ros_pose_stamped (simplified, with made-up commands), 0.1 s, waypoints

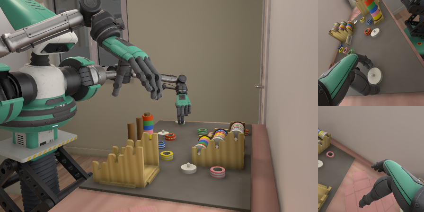R 553 -183 1159, 0 0 -100, 100 0 0, 96, tips 15 -12 123, 21 106 124, 4 106 125, -13 107 122, -28 104 102. L 377 601 881, 0 1 -100, -40 92 1, 62, tips 15 -8 125, 23 -84 125, 6 -85 125, -10 -40 66, -22 -39 60. Base. Camera 878 -763 1260, -41 89 -20, 91 41 -4
right_pose: {position: {x: 0.5531, y: -0.1833, z: 1.1588}, orientation: {x: -0.707, y: -0.707, z: 0.000, w: 0.001}}
right_gripper: {position: 0.0960}
right_thumb: {thumb_x: 0.0150, thumb_y: -0.0120, thumb_z: 0.1231}
right_index: {index_x: 0.0211, index_y: 0.1057, index_z: 0.1242}
right_middle: {middle_x: 0.0040, middle_y: 0.1063, middle_z: 0.1253}
right_ring: {ring_x: -0.0125, ring_y: 0.1067, ring_z: 0.1216}
right_little: {little_x: -0.0281, little_y: 0.1044, little_z: 0.1022}
left_pose: {position: {x: 0.3766, y: 0.6013, z: 0.8815}, orientation: {x: 0.203, y: -0.979, z: -0.004, w: 0.000}}
left_gripper: {position: 0.0617}
left_thumb: {thumb_x: 0.0151, thumb_y: -0.0077, thumb_z: 0.1246}
left_index: {index_x: 0.0235, index_y: -0.0841, index_z: 0.1250}
left_middle: {middle_x: 0.0061, middle_y: -0.0847, middle_z: 0.1252}
left_ring: {ring_x: -0.0103, ring_y: -0.0401, ring_z: 0.0657}
left_little: {little_x: -0.0216, little_y: -0.0393, little_z: 0.0595}
base: {forward: 0.0000, left: 0.0000, turn_left: 0.000}

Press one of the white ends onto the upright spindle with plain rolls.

right_pose: {position: {x: 0.5531, y: -0.1839, z: 1.1586}, orientation: {x: -0.707, y: -0.707, z: 0.000, w: 0.001}}
left_pose: {position: {x: 0.3766, y: 0.6014, z: 0.8723}, orientation: {x: 0.203, y: -0.979, z: -0.004, w: 0.000}}
left_gripper: {position: 0.0541}
left_thumb: {thumb_x: 0.0150, thumb_y: -0.0106, thumb_z: 0.1246}
left_index: {index_x: 0.0235, index_y: -0.0818, index_z: 0.1255}
left_middle: {middle_x: 0.0061, middle_y: -0.0828, middle_z: 0.1252}
left_ring: {ring_x: -0.0104, ring_y: -0.0398, ring_z: 0.0661}
left_little: {little_x: -0.0209, little_y: -0.0386, little_z: 0.0596}
base: {forward: -0.0001, left: -0.0002, turn_left: 0.000}
